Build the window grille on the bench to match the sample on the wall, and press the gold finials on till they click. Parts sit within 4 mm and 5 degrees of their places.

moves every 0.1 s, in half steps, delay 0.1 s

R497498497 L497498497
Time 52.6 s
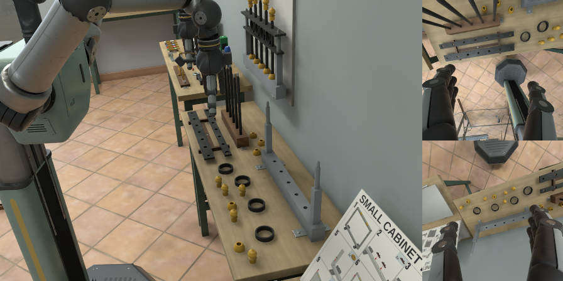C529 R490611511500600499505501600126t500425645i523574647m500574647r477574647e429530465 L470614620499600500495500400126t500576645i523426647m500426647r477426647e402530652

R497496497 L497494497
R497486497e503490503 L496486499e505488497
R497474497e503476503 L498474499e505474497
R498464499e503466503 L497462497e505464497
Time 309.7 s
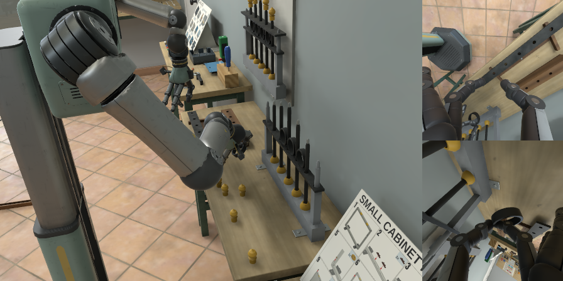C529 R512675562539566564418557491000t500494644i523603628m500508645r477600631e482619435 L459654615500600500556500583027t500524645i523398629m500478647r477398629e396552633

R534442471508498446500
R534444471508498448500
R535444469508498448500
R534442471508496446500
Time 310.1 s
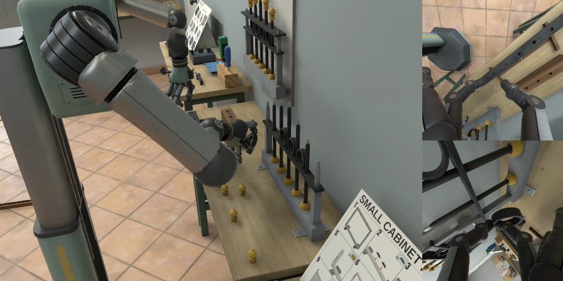C529 R521663556559542569448585493000t500494644i523603628m500508645r477600631e489614431 L459654615500600500556500583027t500524645i523398629m500478647r477398629e396552633

R534446471506496445500
R529456475505498458500
R518470483504500472500
R509484490505500485500
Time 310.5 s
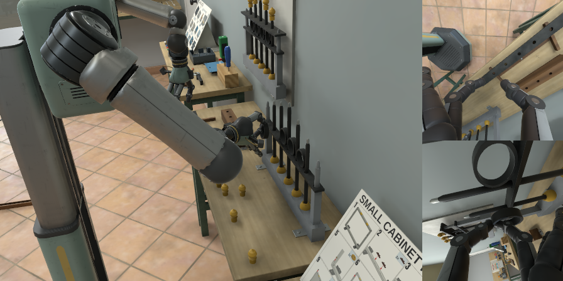C529 R528651550568515572482598496000t500494644i523603628m500508645r477600631e492611430 L459654615500600500556500583027t500524645i523398629m500478647r477398629e396552633

hold
hold
R499498497500502500500
hold
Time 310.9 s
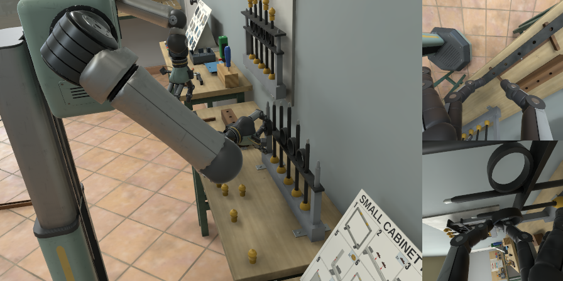C529 R529650550568509573488599498000t500494644i523603628m500508645r477600631e492612430 L459654615500600500556500583027t500524645i523398629m500478647r477398629e396552633

hold
R509500499
R520502502501500498500
R527500502
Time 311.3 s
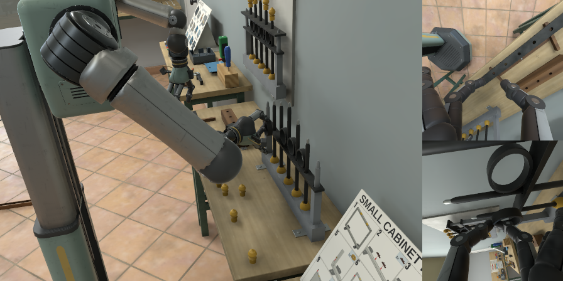C529 R530650550569510572488599498000t500494644i523603628m500508645r477600631e492612430 L459654615500600500556500583027t500524645i523398629m500478647r477398629e396552633

R524498503
R520498502
R516498501
R513498500
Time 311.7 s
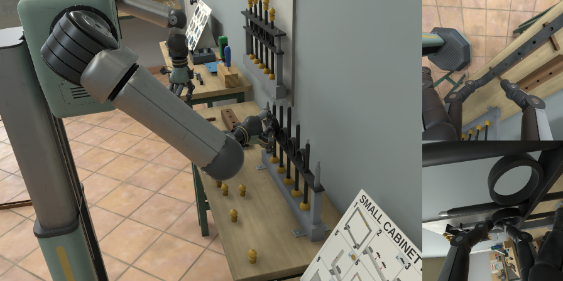C529 R536650551569509572489599498000t500494644i523603628m500508645r477600631e493611431 L459654615500600500556500583027t500524645i523398629m500478647r477398629e396552633

R506500500
R503502499
R499504497
hold
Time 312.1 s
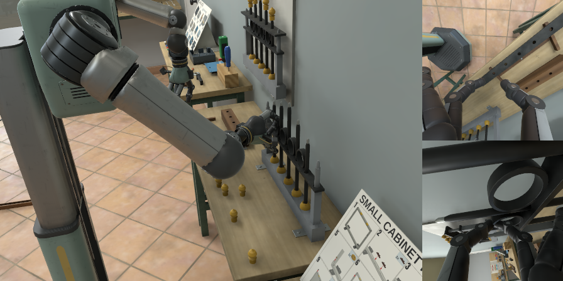C529 R538651551569509572489599498000t500494644i523603628m500508645r477600631e493611432 L459654615500600500556500583027t500524645i523398629m500478647r477398629e396552633

R497502497
hold
hold
Rt500515492m500477487r500503498
Rt500501500m500499500r500501500
